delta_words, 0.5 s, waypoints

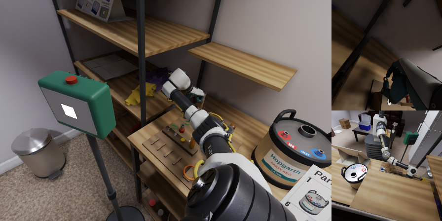R 192 548 693, 13 99 -8, 84 -7 53, 2, tips 18 34 106, 19 59 108, 6 44 69, -10 41 61, -21 40 55. Base. Head -56 38. Camera 609, 5 65 75, 100 -7 0

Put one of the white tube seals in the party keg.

R right 37 up 66 near 8 tipnear 11 ccw 22 tipright 18 close 2t500501499i500499499m500500500r500500500l501499501 B500500500
